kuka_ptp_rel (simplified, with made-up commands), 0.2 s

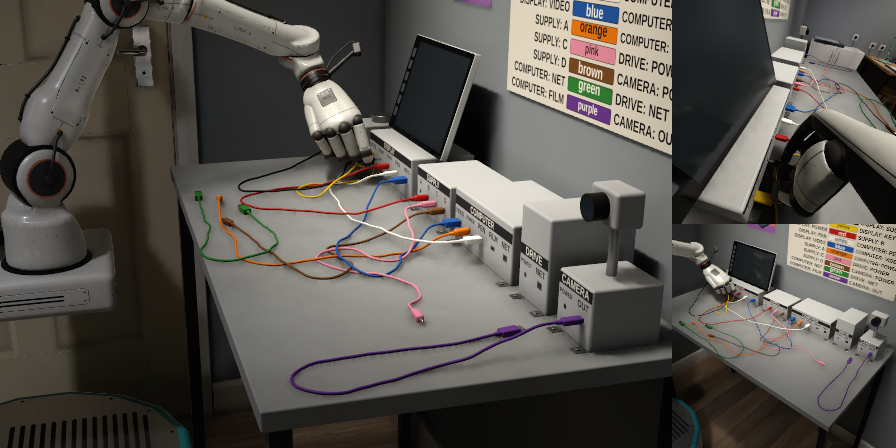R joints -18 24 88 -67 81 115, 719 50 830, 40 1 -92, -7 -100 -5, 0, tips 25 53 153, 26 79 157, 9 65 88, -14 61 79, -31 60 72. Torso joints 290. Base. Camera 189 -1816 1327, 23 92 -31, 97 -24 -1

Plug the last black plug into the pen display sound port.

PTP_REL {A1 0.11, A2 0.50, A3 -0.71, A4 0.01, A5 0.10, A6 -0.28}
GRIP(0.2)
